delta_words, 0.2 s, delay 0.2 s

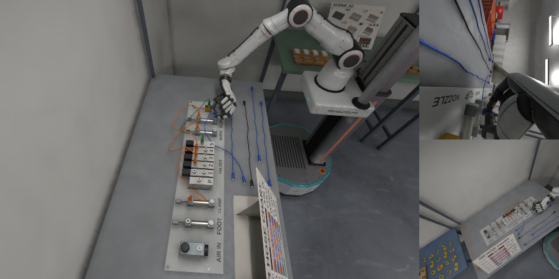R 80 836 776, -60 53 -61, 68 -8 -73, 0, tips 22 51 155, 26 78 159, 9 64 89, -14 61 79, -32 59 72. Base. Camera 903, 5 80 59, 100 -6 0

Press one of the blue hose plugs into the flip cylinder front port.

R right 19 up 30 away 20 tipaway 0 open 8t500493499i499509499m500499505r500499504l501499503 B500500500
